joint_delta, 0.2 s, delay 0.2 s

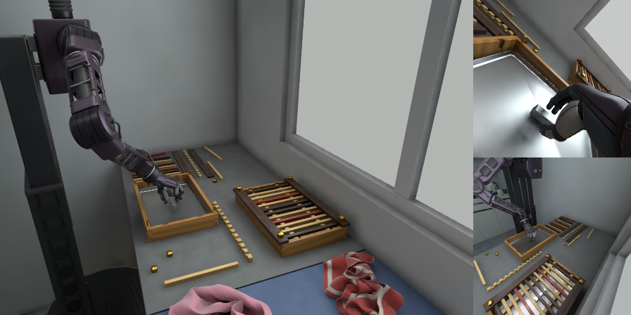R joints -17 58 -49 111 -28 -50 97, 261 -266 37, 4 -2 -100, 98 -17 5, 26, tips 13 20 104, 20 59 105, 5 59 105, -8 33 54, -18 32 49. Torso joints 849. Base. Camera -58 -1254 614, 47 79 -38, 86 -51 -1

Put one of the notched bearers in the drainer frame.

R489532509555520472493501t500500500i500500500m500500500r499500502l500501501 B500500500
